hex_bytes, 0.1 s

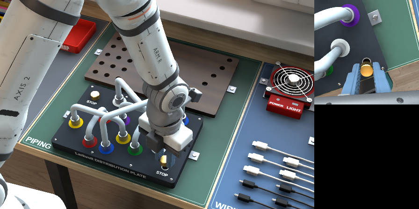R 11 894 641, 0 100 0, 77 0 -64, 21. Camera 939, -1 74 67, 100 1 0

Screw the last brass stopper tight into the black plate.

807801829800800800FFF
